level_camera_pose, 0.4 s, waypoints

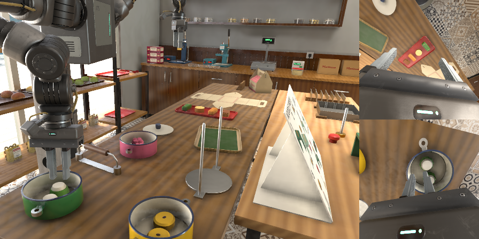R -284 340 572, 1 99 -13, -100 1 -2, 21. L -8 60 1407, 0 100 -1, -21 1 98, 110. Camera 436, 1 31 95, 100 -3 0
R429585393501599487400501498021 L498515602500600499479501598110

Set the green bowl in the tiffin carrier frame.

R439585397500600500400500497021 L498515602500600499479500598110
